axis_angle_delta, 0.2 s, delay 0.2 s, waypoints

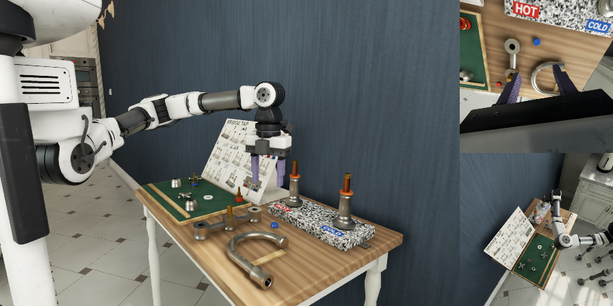R 630 -264 150, 0 1 -100, 1 -100 -1, 60. Base. Camera -14 -577 372, 81 55 -20, 56 -83 -1

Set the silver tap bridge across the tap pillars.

position: -3.4 7.3 -3.7; rotation: 0.01 0.01 -1.00 18.0
base: 0.0 0.0 0.0
